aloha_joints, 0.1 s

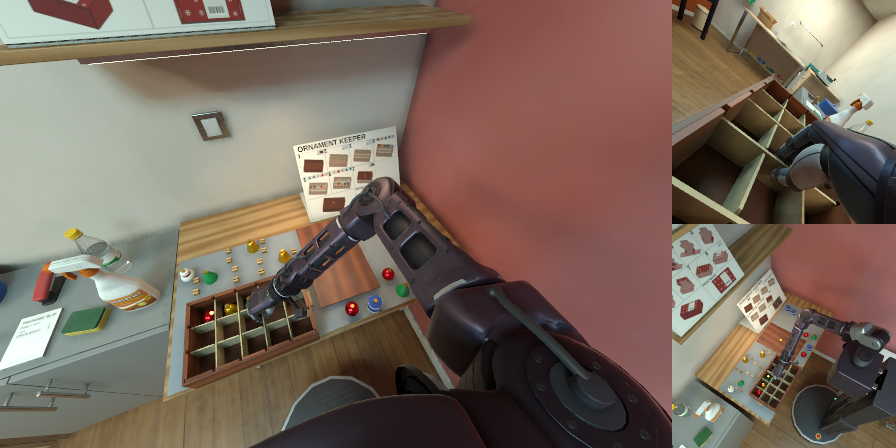R joints 77 13 -133 91 -13 -3 87, 384 93 59, 0 15 -99, 7 99 15, 0, tips 13 33 105, 22 45 106, 7 46 105, -9 36 47, -18 35 43. Torso joints 826. Base. Head -20 50. Camera 123 -28 703, 60 -22 -77, -34 -94 0
[1.340, 0.226, -2.317, 1.582, -0.224, -0.049, 1.523, 0.00, 0.013, 0.033, 0.105, 0.022, 0.045, 0.106, 0.007, 0.046, 0.105, -0.009, 0.036, 0.047, -0.018, 0.035, 0.043, 0.826, 0.000, 0.000, 0.000, -0.350, 0.874]

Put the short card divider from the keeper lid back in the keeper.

[1.338, 0.226, -2.317, 1.580, -0.225, -0.048, 1.523, 0.17, 0.012, 0.025, 0.105, 0.021, 0.055, 0.106, 0.006, 0.055, 0.105, -0.009, 0.036, 0.048, -0.018, 0.034, 0.043, 0.826, 0.000, 0.000, 0.000, -0.349, 0.874]
